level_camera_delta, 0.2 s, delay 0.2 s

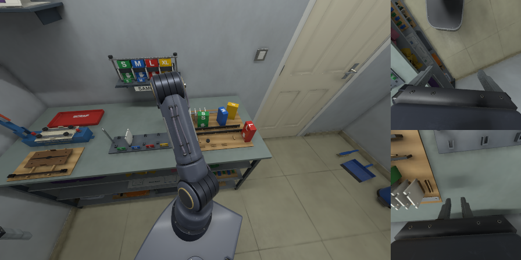R -182 594 690, -3 94 33, -99 0 -11, 24. L -469 435 -40, 0 100 0, -45 0 -89, 110. Base. Head -63 49. Camera 737, 0 75 66, 100 0 0

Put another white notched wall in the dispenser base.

R595507516501500500501 L500500500500500500500 B500500500 E501500
